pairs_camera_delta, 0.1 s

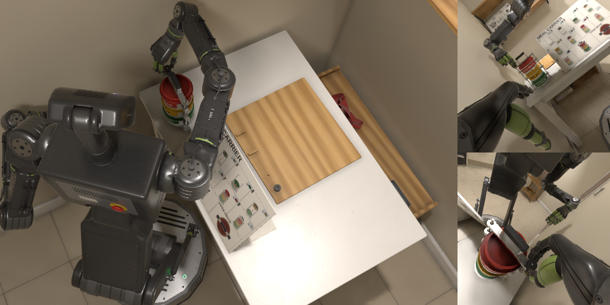R -214 -295 1663, -5 39 92, -74 61 -30, 19, tips 15 29 124, 23 62 125, 6 64 126, -10 40 60, -21 40 55. L -519 -86 1652, 32 25 92, -87 45 18, 96, tips 15 12 123, 21 -106 124, 4 -106 125, -13 -107 122, -28 -104 102. Base. Camera 1650, 4 -39 -92

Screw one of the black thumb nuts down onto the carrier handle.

R: position x=+0 y=-1 z=+0 rotation rx=-0.4 ry=+3.2 rz=+7.3 grip=-15 thumb thumb_x=+1 thumb_y=+10 thumb_z=-2 index index_x=+0 index_y=-2 index_z=-1 middle middle_x=+0 middle_y=-5 middle_z=-2 ring ring_x=+0 ring_y=+0 ring_z=-2 little little_x=+1 little_y=+1 little_z=-1 | L: position x=+0 y=+0 z=+0 | base forward=+0 left=+0 turn_left=+0.0
